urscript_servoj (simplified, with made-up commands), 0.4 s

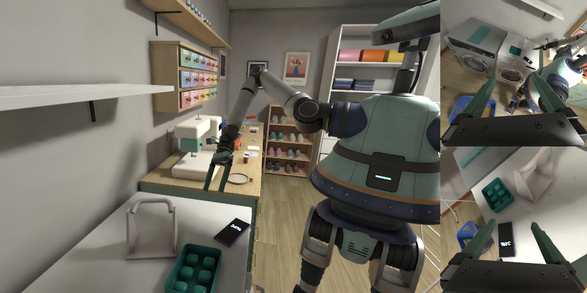R joints 40 130 -92 126 22 10 -87, 264 -484 155, 66 10 -74, -27 -89 -37, 80. L joints 45 111 2 95 -17 98 -15, 253 326 579, 28 -77 -58, -77 -54 35, 80. Torso joints 439. Camera 849 -118 532, -82 -48 -30, -52 86 3
right: servoj([0.6939, 2.2616, -1.6124, 2.2059, 0.3831, 0.1742, -1.5207])
right: rq_move(0)
left: servoj([0.7772, 1.9291, 0.0365, 1.6526, -0.3000, 1.7099, -0.2545])
left: rq_move(0)
set_torso([0.439])

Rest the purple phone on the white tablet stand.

right: servoj([0.9107, 2.1921, -1.8684, 2.4090, 0.1666, -0.2128, -1.7181])
